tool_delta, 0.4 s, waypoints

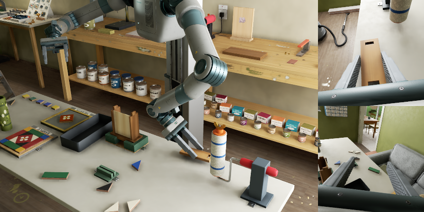R -495 503 1561, 26 28 -92, -96 0 -27, 83. L 139 841 1271, 66 64 -38, -51 1 -86, 53. Base. Camera 880, -1 44 90, 100 3 0

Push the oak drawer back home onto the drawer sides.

R500500500 L560493447542500465490 B500500500
